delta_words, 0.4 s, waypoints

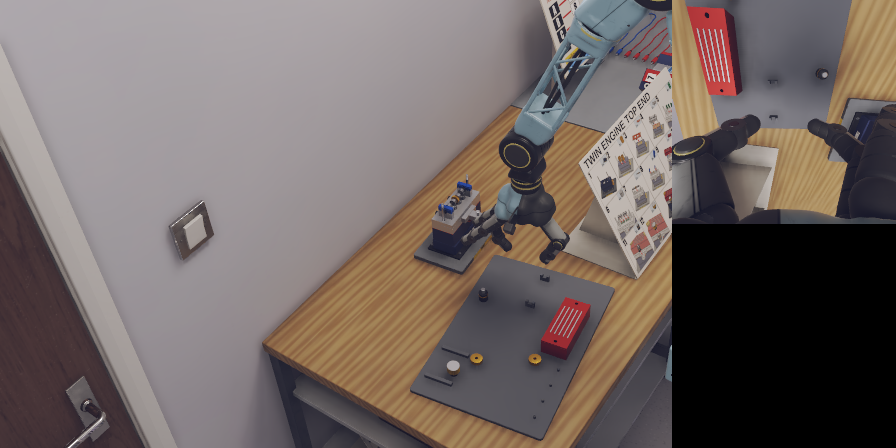R 219 1292 1360, 0 100 0, -84 0 54, 62, tips 0 -43 169, 30 123 159, 0 42 170, -30 125 157. Camera 1424, -9 65 76, 99 14 0

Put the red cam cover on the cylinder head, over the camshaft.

R right 57 down 73 near 130 tipright 1 close 1t500500500i500502498m500500500r500500500
